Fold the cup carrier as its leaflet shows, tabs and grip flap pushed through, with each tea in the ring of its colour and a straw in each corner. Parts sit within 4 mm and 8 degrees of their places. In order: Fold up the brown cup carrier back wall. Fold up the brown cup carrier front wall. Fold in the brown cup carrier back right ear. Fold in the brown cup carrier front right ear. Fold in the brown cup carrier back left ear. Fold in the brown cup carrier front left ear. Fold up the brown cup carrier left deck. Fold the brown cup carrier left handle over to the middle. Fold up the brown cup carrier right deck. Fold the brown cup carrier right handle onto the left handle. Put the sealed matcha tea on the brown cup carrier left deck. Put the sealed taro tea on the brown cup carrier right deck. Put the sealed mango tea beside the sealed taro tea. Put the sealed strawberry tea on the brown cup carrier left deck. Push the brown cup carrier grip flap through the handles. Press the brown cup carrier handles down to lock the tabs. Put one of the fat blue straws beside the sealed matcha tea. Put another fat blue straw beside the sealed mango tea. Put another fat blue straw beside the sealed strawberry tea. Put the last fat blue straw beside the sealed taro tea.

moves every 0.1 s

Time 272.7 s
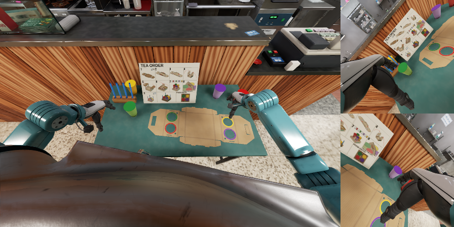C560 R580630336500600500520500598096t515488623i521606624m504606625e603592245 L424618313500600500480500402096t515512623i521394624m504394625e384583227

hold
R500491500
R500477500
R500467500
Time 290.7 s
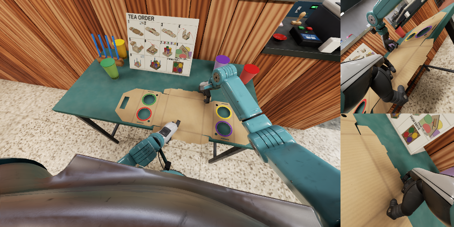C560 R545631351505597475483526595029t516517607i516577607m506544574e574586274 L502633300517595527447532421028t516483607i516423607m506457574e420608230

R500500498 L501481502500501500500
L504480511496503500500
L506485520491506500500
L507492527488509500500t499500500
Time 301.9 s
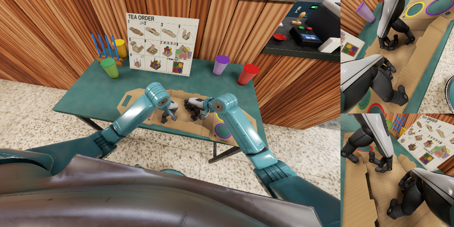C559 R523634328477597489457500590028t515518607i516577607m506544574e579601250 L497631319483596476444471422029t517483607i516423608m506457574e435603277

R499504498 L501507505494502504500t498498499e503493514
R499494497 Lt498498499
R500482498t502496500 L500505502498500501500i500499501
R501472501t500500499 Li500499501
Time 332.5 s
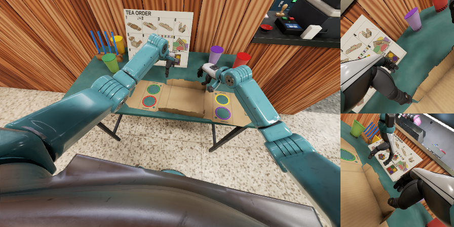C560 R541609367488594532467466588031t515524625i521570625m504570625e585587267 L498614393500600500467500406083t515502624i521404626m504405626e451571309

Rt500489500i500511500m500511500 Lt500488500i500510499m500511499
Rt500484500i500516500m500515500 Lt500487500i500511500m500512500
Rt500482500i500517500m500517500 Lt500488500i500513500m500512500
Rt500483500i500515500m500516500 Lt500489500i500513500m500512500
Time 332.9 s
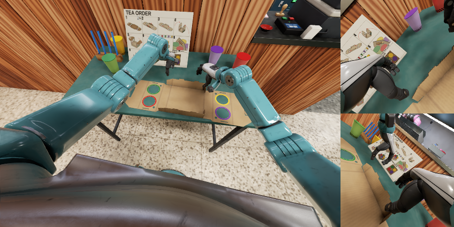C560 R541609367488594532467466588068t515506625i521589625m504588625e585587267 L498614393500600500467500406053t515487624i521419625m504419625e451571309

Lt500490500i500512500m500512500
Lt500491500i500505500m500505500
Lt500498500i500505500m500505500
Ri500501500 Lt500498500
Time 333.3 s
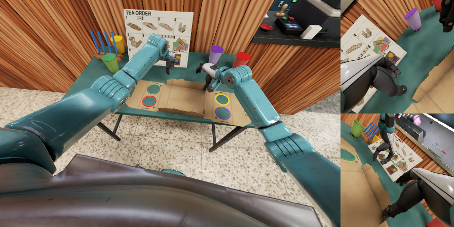C560 R541609367488594532467466588083t515497625i521595625m504596625e585587267 L498614393500600500467500406036t515479624i521428625m504429625e451571309

Lt500499500i500502500m500501500
Lt501488498i500507499m500503499
Lt500499500i500501500m500501500
Lt500492498i500506499m500504499
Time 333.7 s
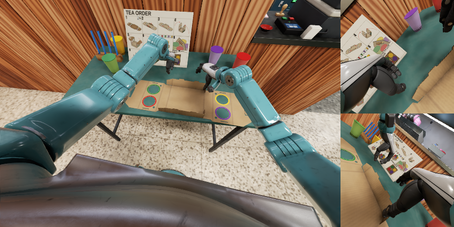C560 R541609367488594532467466588084t515497625i521596625m504596625e585587267 L498614393500600500467500406027t516474624i521433625m504431625e451571309

Lt499504501i500497501m500499501
hold
hold
hold
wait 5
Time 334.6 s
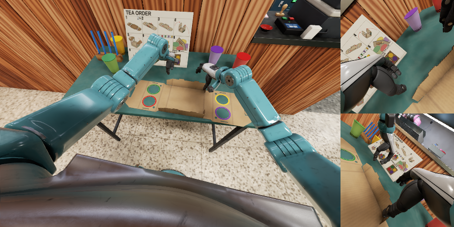C560 R541609367488594532467466588084t515497625i521596625m504596625e585587267 L498614393500600500467500406031t515476625i521430626m504430626e451571309

R501505500500502500500
R502515501500507500500
R502524501500508500500
R501529501
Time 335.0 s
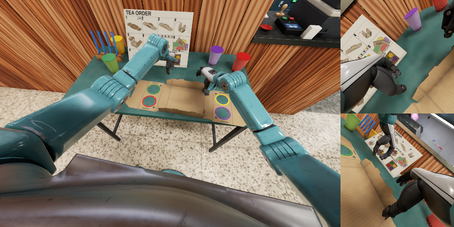C560 R541616368490594533474466590084t515497625i521596625m504596625e583590265 L498614393500600500467500406031t515476625i521430626m504430626e451571309

R500527501 L500507500
R500523500 L500520500
R500518500 L499529499
R500515499 L499530496
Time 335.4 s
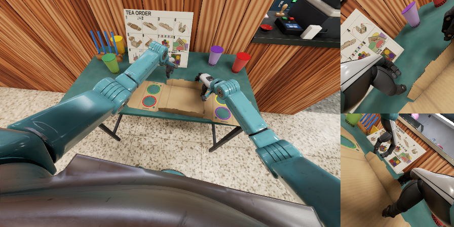C560 R541624368491594533474466590084t515497625i521596625m504596625e581592264 L498621393500600500467500406031t515476625i521430626m504430626e452572308

R500510499 L498523491
R500507499t500501500 L496511484
L497503480
L500500478
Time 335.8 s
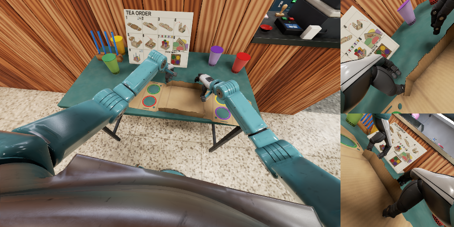C559 R541625368491594533474466590083t515498625i521596625m504596625e581592264 L497626386500600500467500406031t515476624i521430626m504430626e447580304

L506498480
Rt501500499 L512497484t501501500
L518496490
L522497496
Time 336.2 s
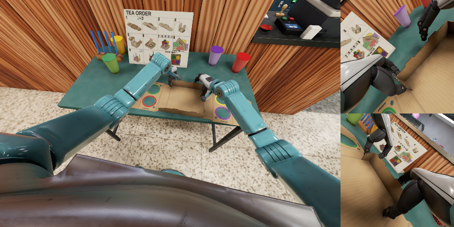C559 R541626368491594532474466591083t515497624i521596625m504596625e580592264 L502625379500600500467500406031t515476624i521430626m504430626e447584301

L518498500
Rt501501501 L509499501
L502500501
Lt501500500
hold
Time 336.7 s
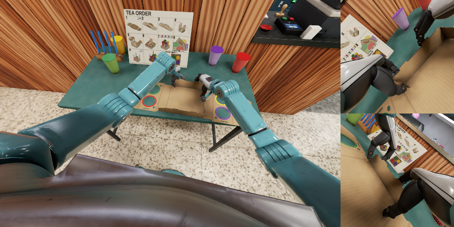C559 R541625368491594532474466591083t515498624i521596625m504596625e580592264 L506625379500600500467500406032t515477624i521430626m504430626e451583301

hold
L501500500500498500500i500507500m500506500
L501499499500497500500
L502499499500496500500t500499500i500507500m500506500
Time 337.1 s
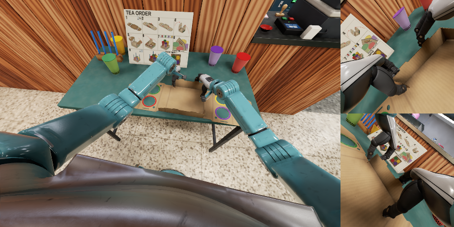C559 R541625368491594532474466591083t515498624i521596625m504596625e580592264 L506624379500600500469500405027t515477624i521435626m504434626e451583301

L502499499500497500500i500507500m500506500
L501500499500498500500i500507500m500506500
L501500500i500502499m500506500
Rt502500501 Lm500506500
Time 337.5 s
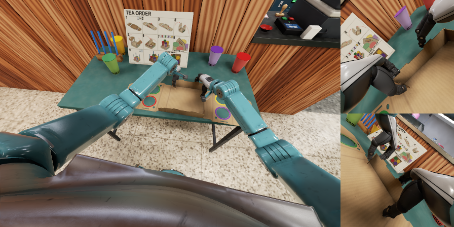C559 R541625368491594532474466591083t515498624i521596625m504596625e580592264 L506624379500600500472500404021t515477625i521441626m504442626e451583301

Lm500506499
Lt500495499i500505499m500501499
Lt501490498i500507498m500501498
Rt502500500 Lt501489498i499507498m500502498
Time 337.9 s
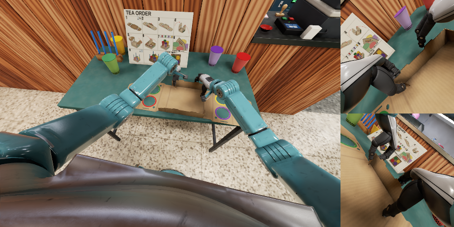C559 R541625368491594532474466591083t515498625i521596625m504596625e580592264 L506624379500600500472500404015t515473624i521443625m504444625e452583301

Rt502500499 Lt501491498i499507498
Lt500495499
Lt499496499i500507498m501503499
Li500507498
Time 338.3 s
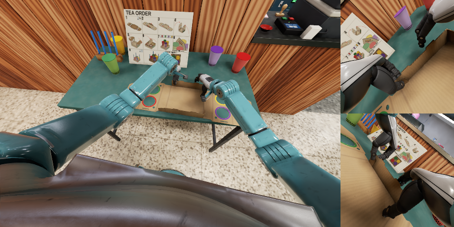C560 R541625368491594532474466591083t515498624i521596625m504596625e580592264 L506624379500600500472500404003t516466623i521448624m504447624e452583301

Lt499499500i500504499m500502500
Lt499501501
Rt501501500 Lt499500500
Lt500498500i500504499m500501500
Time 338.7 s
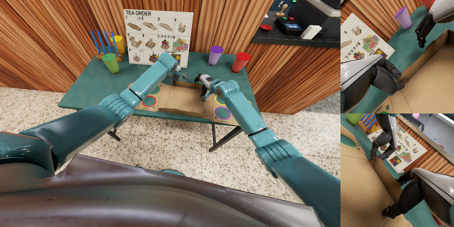C559 R541625368491594532474466591083t515498624i521596625m504596625e580592264 L506624379500600500472500404004t515467623i521448624m504448624e452583301

hold
Lm500501500
Rt501500501 Li499504499m500502500
Lt500497499
Li500505499
R500506500 Lt500495499i500506498m500502500
Lt500493498i500507497m500502499
L500501500m500502499
Rt500501500 Lt500492498i499507497m500502499
Lt500493498i499506498
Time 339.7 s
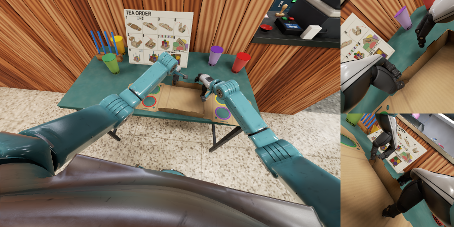C559 R541625368491594532474466591083t515497625i521596625m504596625e580592264 L506624379500600500472501404001t515466623i522450625m504450624e452583301

L500501498t500498500i500502500m500501500
L499501496t500501500i500499500m500499500
L499501495t500502500m500499500
L499499495t500503499i500499499m500498499
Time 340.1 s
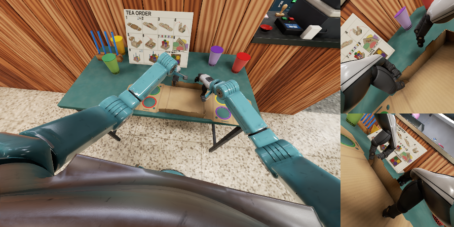C559 R541625368491594532474466591084t515497624i521596625m504596625e580592264 L506624377500600500472501404005t515468624i522447626m504448625e451584300

L499488496t500503500i500499499m500498499
L499477495500499500500t500506500i500494499m500493499
L496475486501495499500t500512501i500484499m500484500e488504499
Rt501502501 L491483475503489498500t500509501i499483500m500484501e481513492
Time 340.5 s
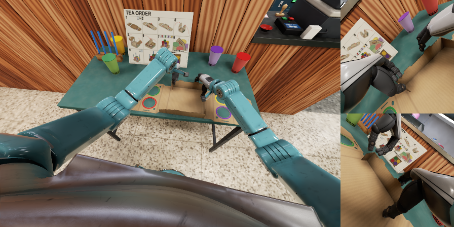C559 R541625368491594532474466591084t515497624i521596625m504596625e580592264 L505615372501600502477502403026t515477624i522436625m504436624e448585300

L487493467504485497500t500504500i500490500m500490501
Rt501503501 L486499462504483496500t500499500i500498501
Rt502503500 L486502461504482496500t500498500
L486502461505482497500
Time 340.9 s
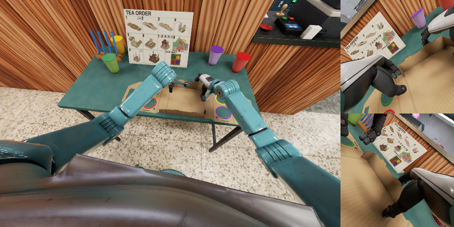C559 R541625368491594532474467591084t515497624i521596625m504596625e580592264 L499614357506599510502510401032t515477624i522430626m504430625e441595290

L486502462505482497500
L486502462504481497500
L486502462504481496500e497515472
Rt502503501 L487502461505482496500e497514472
